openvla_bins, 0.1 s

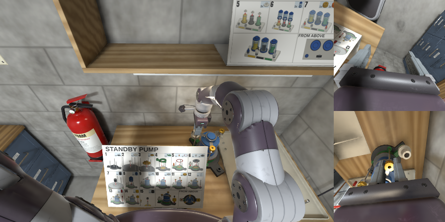R 152 97 740, -1 72 70, 3 -70 72, 24. L -383 344 495, 1 72 69, -96 20 -20, 94. Base. Camera 769, 0 -72 -69

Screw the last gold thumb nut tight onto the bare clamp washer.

128 128 128 128 159 158 0 128 128 128 128 128 128 255 128 128 128
